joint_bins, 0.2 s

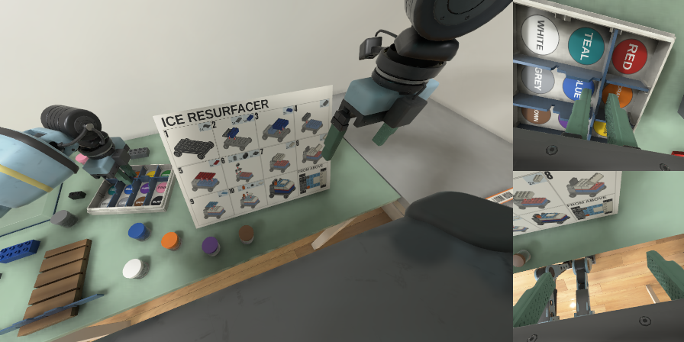R joints 16 131 29 131 126 -72 51, 366 -280 244, 0 0 -100, 0 -100 0, 110. L joints 102 32 -70 70 -108 94 -72, 627 255 31, 0 0 -100, 96 -28 0, 18. Torso joints 345. Base. Camera 205 -24 477, 57 -20 -80, -33 -95 0

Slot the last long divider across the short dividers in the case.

128 128 128 128 128 128 128 255 128 128 128 128 128 128 128 42 128 128 128 128
